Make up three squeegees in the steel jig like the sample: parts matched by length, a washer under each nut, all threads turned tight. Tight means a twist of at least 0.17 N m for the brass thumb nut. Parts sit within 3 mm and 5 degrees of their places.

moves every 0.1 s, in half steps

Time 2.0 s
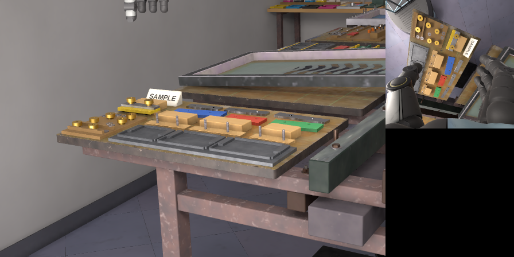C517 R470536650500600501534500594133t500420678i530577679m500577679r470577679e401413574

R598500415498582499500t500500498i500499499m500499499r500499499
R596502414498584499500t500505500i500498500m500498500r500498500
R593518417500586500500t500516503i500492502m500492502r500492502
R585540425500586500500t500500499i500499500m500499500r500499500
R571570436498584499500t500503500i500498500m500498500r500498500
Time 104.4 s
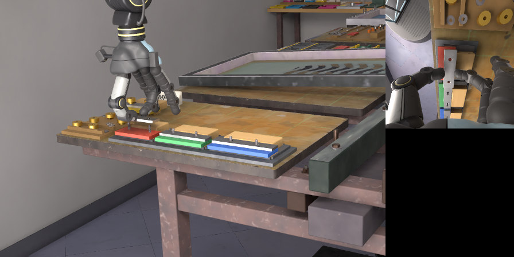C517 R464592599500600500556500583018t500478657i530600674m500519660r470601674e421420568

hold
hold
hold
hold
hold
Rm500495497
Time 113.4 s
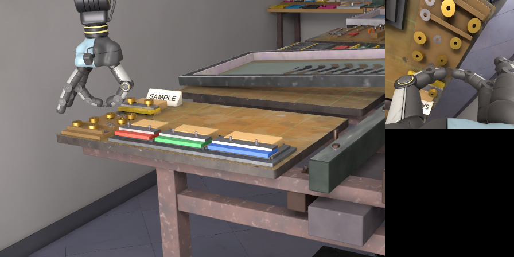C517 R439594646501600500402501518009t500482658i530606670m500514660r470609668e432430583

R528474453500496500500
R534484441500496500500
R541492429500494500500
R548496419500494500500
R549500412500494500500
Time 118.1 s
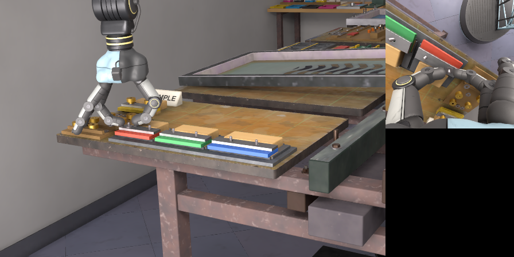C517 R457597602502600500400502507016t500478658i530615665m500518661r470615665e434425554

Ri500511492r500511492
Ri500506495r500507495
Ri500504496r500503497
Rr500501499
Ri500502498r500503497
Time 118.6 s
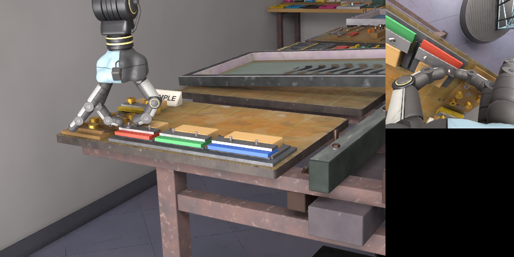C517 R457597602502600500400502507018t500478658i530621661m500519661r470621660e434425554

R499492502i500505496
R499482506
R493480525500498500500i500503497
R486488551500496500500
R481496579500494500500
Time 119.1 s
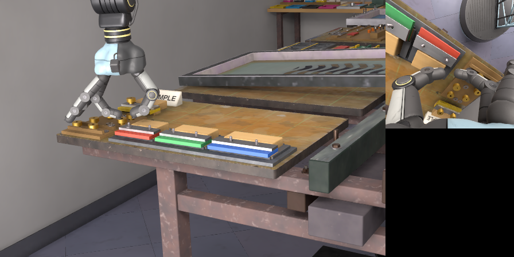C517 R456593610502600500400502505018t500478658i530625657m500519661r470622659e432424555

R472498604500492500500
R468500617500490500500
R467502621500488500500
R470512609502488501500
R475520594502492501500
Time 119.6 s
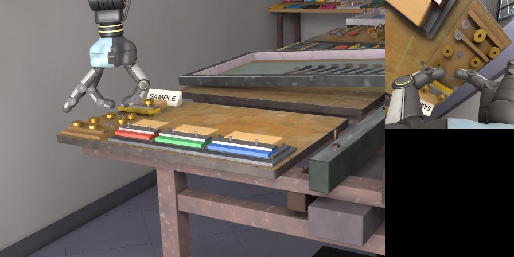C517 R448595640502600500400502496018t500478658i530625656m500519661r470622659e437430573

R482524569500494500500
R487522547
R494514523503498499500
hold
R500500500
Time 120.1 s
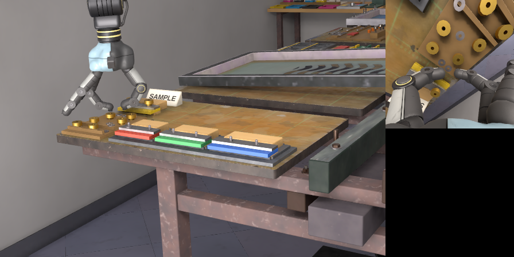C517 R446599649502600500400502493018t500478658i530625656m500519661r470622659e440435582

hold
hold
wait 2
R501502498
R502506501
R503508503
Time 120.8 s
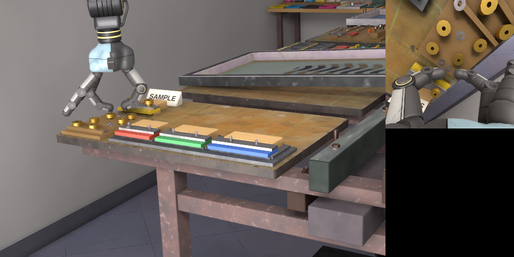C517 R446599649502600500400502493018t500478658i530625656m500519661r470622659e440436583

R503510503
R502510501
R500512500
R500512500
R500512500
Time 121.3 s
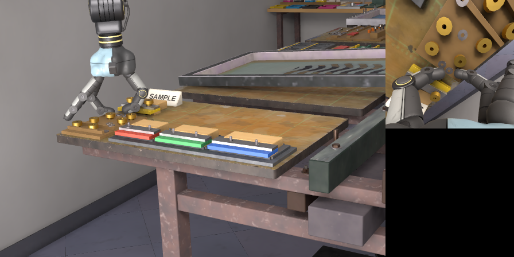C517 R446602649502600500400502493017t500478658i530625656m500519660r470622659e441437585

R500498500
hold
hold
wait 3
R501500498t500502500m500498500r500502498
Rt500505500m500495500
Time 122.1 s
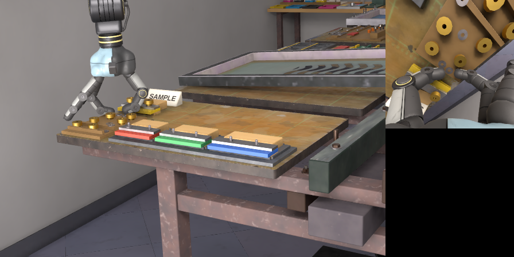C517 R446602649502600500400502493017t500478658i530625656m500519660r470622659e441437584

Rt500505500m500495500
Rt500504500m500495500r500503497
Rt500504500m500495500
Rt500500499i500498502m500497498r500503497
R500502500t500501498i500493506m500495497r500499500
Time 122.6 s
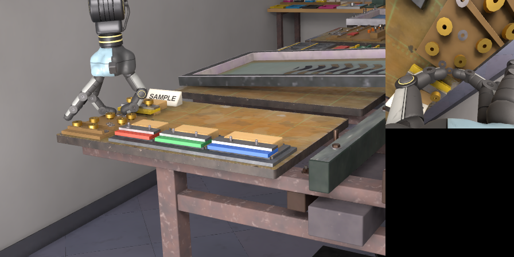C517 R446602649502600500400502493010t500482659i530625657m500515661r470621661e441437584

Ri500493506r500497502
Rt500504498i500492506m500495498r500497503
Ri500492506r500499501
R500502500i500492506
Ri500492505r500499500
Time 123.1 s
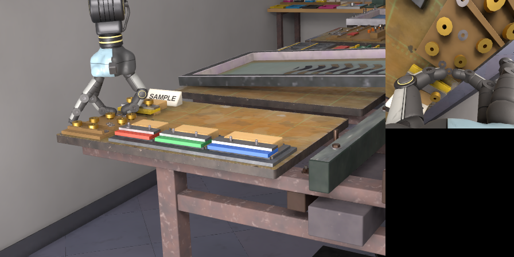C517 R447602649502600500400502493010t500481658i530613666m500515660r470615665e441437585

hold
Ri500495503r500499500
Rr500495503
Rr500493505
hold
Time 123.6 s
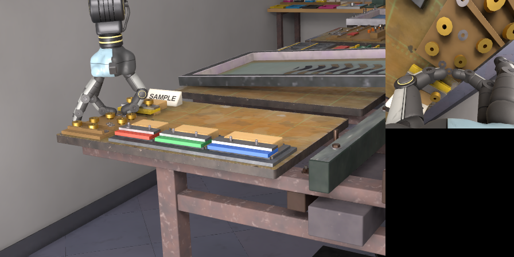C517 R446602649502600500400502493010t500481658i530606671m500515660r470610668e441437585

hold
R501492498
R502482496
R502470495
R505464489
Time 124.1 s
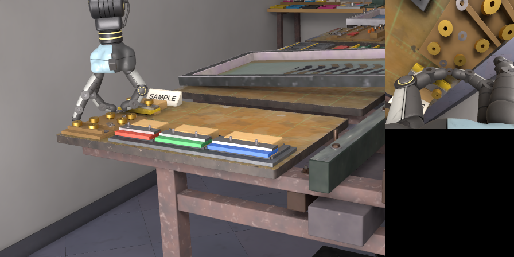C517 R447599649502600500400502493010t500482658i530606671m500515661r470606671e440435582

R512464479
R517468468500498500500
R524478452
R532486440
R538492427
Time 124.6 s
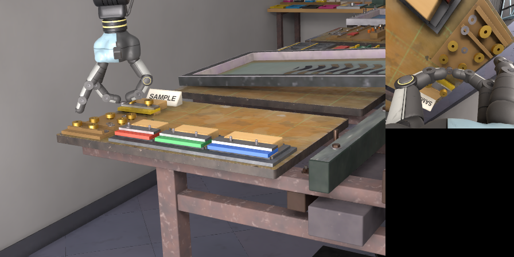C517 R452591639502600501400502493010t500482658i530606671m500515661r470606671e438430570

R543498416500498500500
R547500412
R547500412500498500500
R546500413
R543500416498498499500
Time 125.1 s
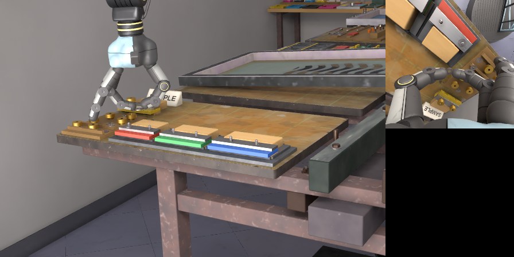C517 R464591615502600501400502491010t500482658i530606671m500515661r470606671e438427553

R538500427
R533500438
R528500449
R524502458
R517504468500498500500
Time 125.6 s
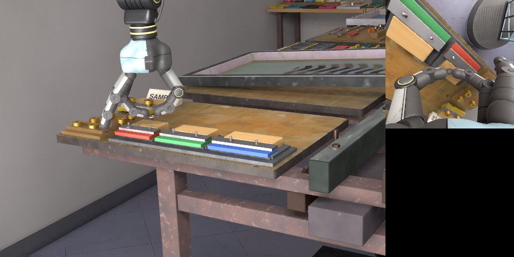C517 R472591599502600500401502490010t500482658i530606671m500515661r470606671e438427542

R512506479
hold
hold
R500500500
hold
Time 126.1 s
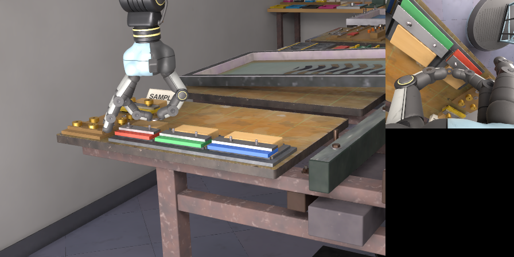C517 R473592597502600501401502489010t500482658i530606671m500515661r470606671e438428541

hold
hold
hold
R498500499
R495502496
R493502492
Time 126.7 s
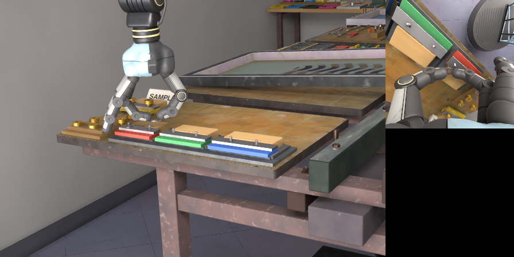C517 R473593596502600501401502489010t500482658i530606671m500515661r470606671e438428541

R491502491
R491502491
R491504491
R493504490
R494502493t500503499m500494497r500500499
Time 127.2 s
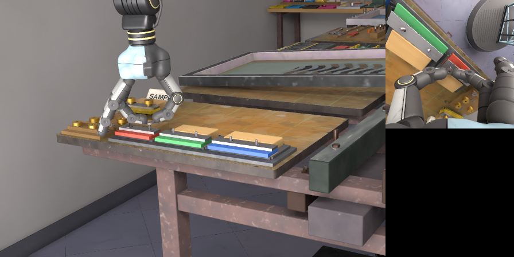C517 R471593594502600500401502489010t500482658i530606671m500515661r470606671e437427540

R497502497
R498504499r500499500
R500506500
R500506500
R500506500
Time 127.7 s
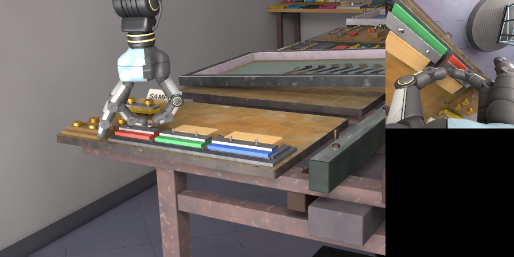C517 R470595593502600501401502489009t500482659i530606671m500514660r470605671e438427541

R498508499
R498512499
R500500500
hold
hold
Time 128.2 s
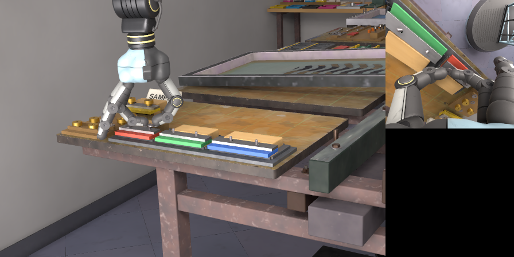C517 R470595593502600501401502489006t500482659i530606671m500512659r470605671e438428541

hold
hold
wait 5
R499500502
R499502502
R500506500498498499500
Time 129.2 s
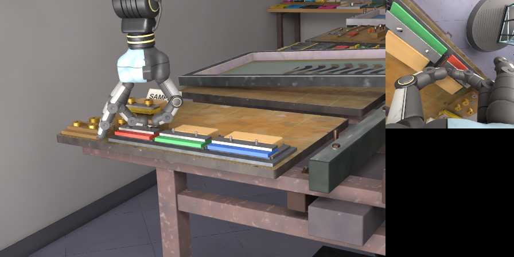C517 R470595594502600500401502489006t500482659i530606671m500512659r470605671e438428541

R500510500t500503498m500498500
R500500500500500500500
hold
hold
hold
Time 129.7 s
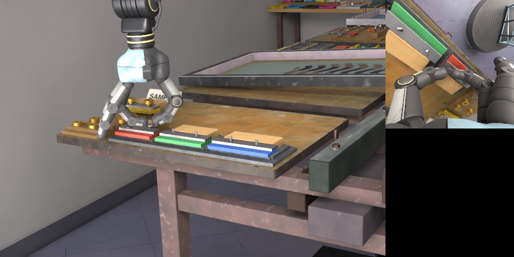C517 R470595594502600500401502489007t500482658i530606671m500512659r470605671e438427542

hold
hold
hold
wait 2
R500498500
R500494500
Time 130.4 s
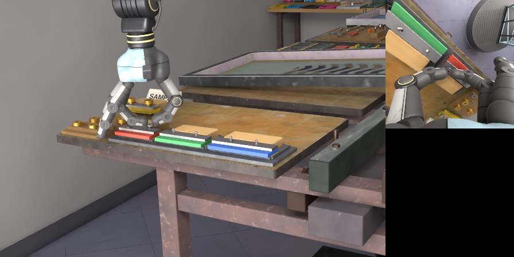C517 R470595594502600500401502489007t500482658i530606671m500512660r470605671e438427541

R500494500
hold
R500502500
R500506500
R498510499
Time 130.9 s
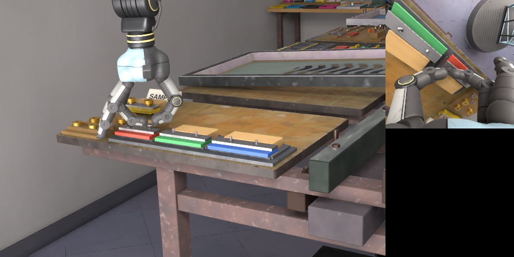C517 R470595594502600500401502489007t500483658i530606671m500513660r470605671e438427541

R498512499
R500498500
hold
hold
hold
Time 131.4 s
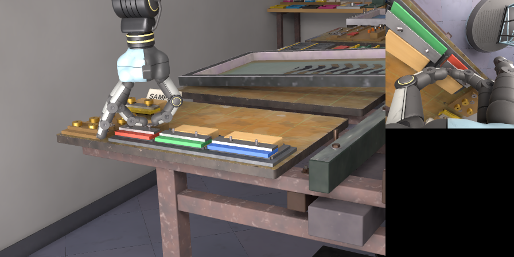C517 R470595594502600500401502489007t500483658i530606671m500513660r470605671e438427542

hold
hold
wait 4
R500496500
R501494498
R501496498500498500500
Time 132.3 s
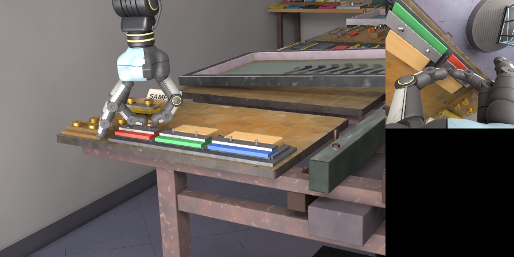C517 R470594594502600500401502489007t500483658i530606671m500513660r470605671e437427541

R500502500
R499508502
R499510502
R498512499
R500498500
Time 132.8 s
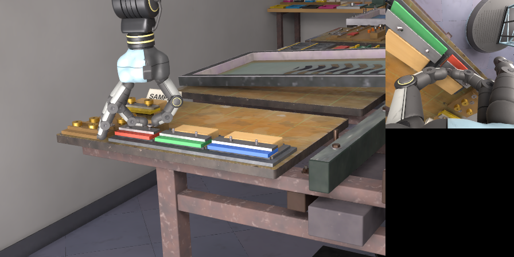C517 R470595594502600500401502488007t500482658i530606671m500512658r470605671e438428542

hold
R501500498
hold
hold
R500500500
hold
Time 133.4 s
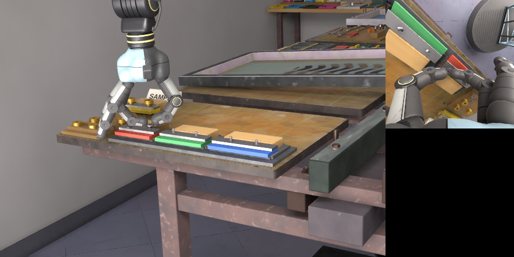C517 R470595594502600500401502488007t500483658i530606671m500513660r470605671e438427541

R501498498
R501496498
R498498499
R496500500
hold
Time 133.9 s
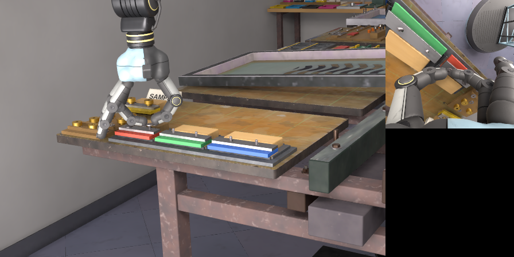C517 R470594593502600500401502488007t500483658i530606671m500513660r470605671e437427541

hold
hold
Rm500496498
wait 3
R500504500
R500508500
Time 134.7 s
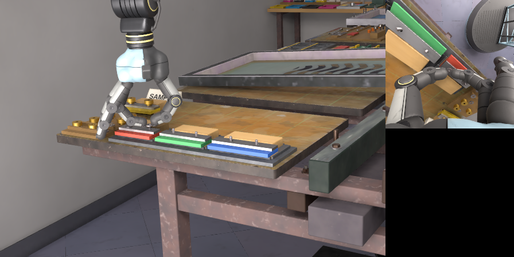C517 R470595593502600500401502488006t500483658i530606671m500513660r470605671e438427541

R500510500
R501508498
hold
R500502500
hold
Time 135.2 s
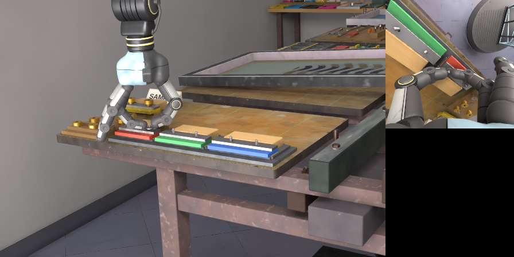C517 R470597593502600500401502488006t500483658i530606671m500513660r470605671e439428542

hold
Rt500501500m500498499
Rt500501500m500499500
Rt500499500m500501500
hold
Rt500498500m500502500
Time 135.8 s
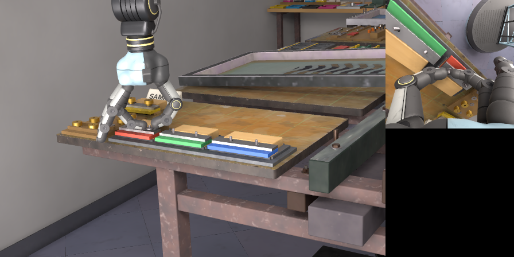C517 R470597593502600500401502488008t500482658i530606671m500513660r470605671e439428542

Rt500498500m500502500
Rt500496500i500508495m500506500r500508495
Rt500497500i500513491m500505500r500513492
Ri500514490r500513491
Ri500511492r500511492
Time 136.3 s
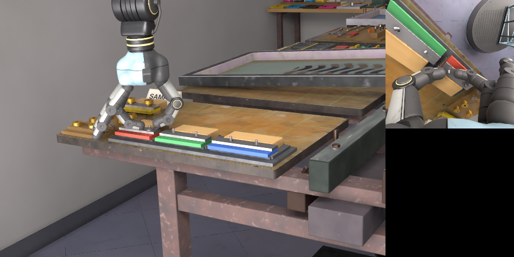C517 R470597593502600500401502488017t500479658i530617663m500519660r470617664e439428542

Ri500507494r500507494
hold
R500494500i500502498r500503497
R499486502
R493482515500502500500i500501499
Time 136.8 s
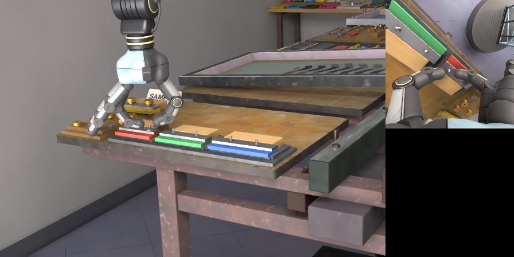C517 R470595594502600500401502488018t500478658i530624657m500519660r470624657e438427542

R486484535499504502500
R477490560499508502500
R469498583500516500500
R464500598500522500500e506506569
R460500607500524500500e508510570
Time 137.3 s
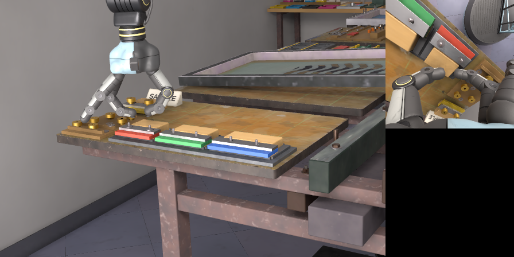C517 R463593611502600500400502499018t500478658i530624657m500519660r470625657e437427553

R459502604500526500500
R459502604500526500500
R460508601500524500500
R466516588502520501500
R474522572502514501500
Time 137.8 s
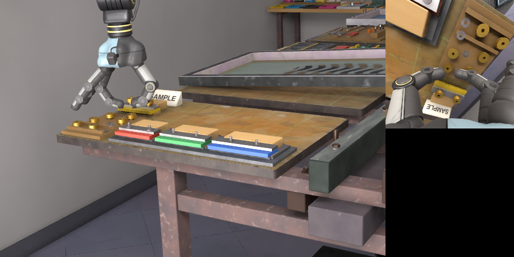C517 R453595638502600499402502522018t500478658i530624657m500519660r470625657e438431574

R482522549502508501500
R488518530
R495510511500502500500
hold
hold
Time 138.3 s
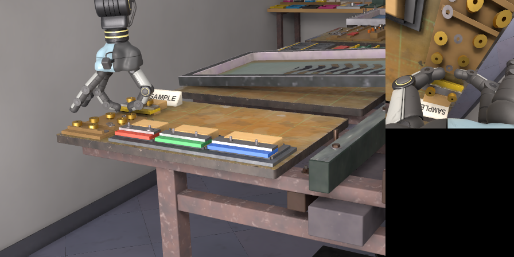C517 R451599646501600499404502526018t500478658i530624657m500519660r470625657e439435582

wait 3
R500500500
hold
hold
R500500500
R500504500
R500510500
R500512500503498499500
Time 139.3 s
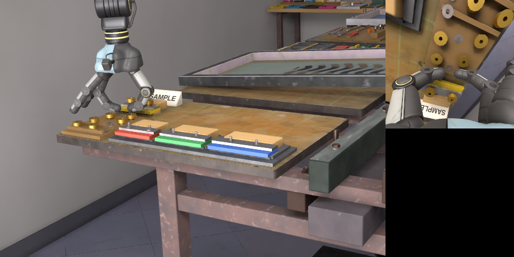C517 R451600646501600499403502526018t500478658i530624657m500519660r470625657e440435582

R500512500
R499512497500500500500
R500512500
R500510500
R500500500
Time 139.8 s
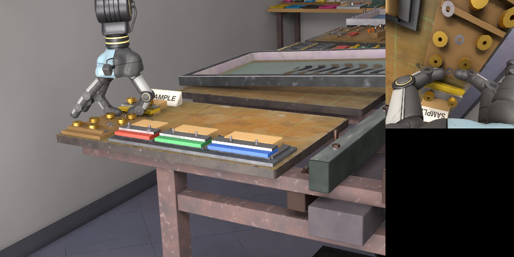C517 R451602646502600500403502526017t500478658i530624657m500519659r470625657e441436584

hold
R500500500
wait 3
Rt500502500m500499501
Rt500505500m500496500
Rm500495500
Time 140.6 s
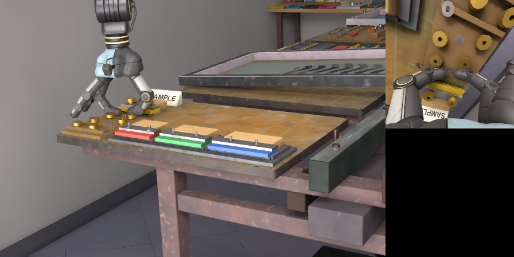C517 R451602646502600500403502526013t500481658i530624657m500517660r470625657e441436584

R500502500t500504500m500495500
Rt500504500m500495500
Rt500500499i500499501m500498499r500499501
Rt500501498i500495505m500496498r500494505
Ri500493506r500493506
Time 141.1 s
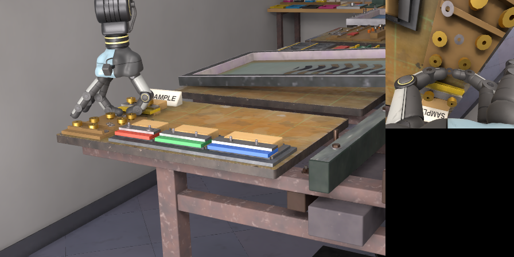C517 R451602646502600500403502526009t500482658i530622659m500515660r470622659e441436584

Rt500503499i500493506r500492506
Ri500493506r500492506
Ri500492506r500492506
R500498500i500495504r500493505
R501492498i500498501r500493505
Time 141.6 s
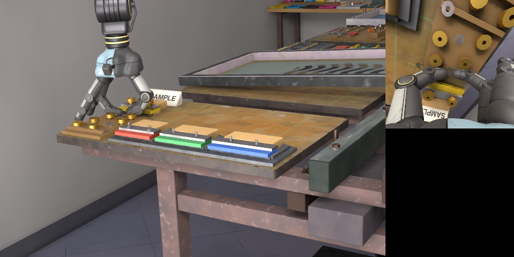C517 R451602646502600499403502526009t500482658i530612667m500515660r470610668e440436584

R502484496
R502470495500498500500
R506462492i500497502m500496498r500498501
R512456483500496500500i500495503
R516456474500494500500
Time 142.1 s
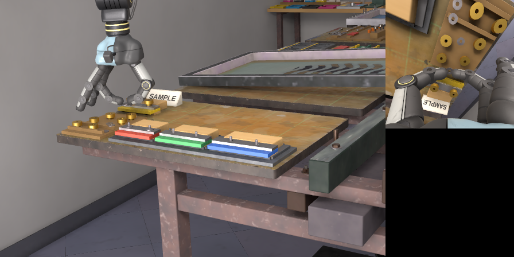C517 R453593643502600500403502523009t500482658i530609669m500515660r470605671e438432577

R525464461500492500500
R532474449500492500500i500497501
R543486436500490500500
R550494424500486500500
R554500417500484500500
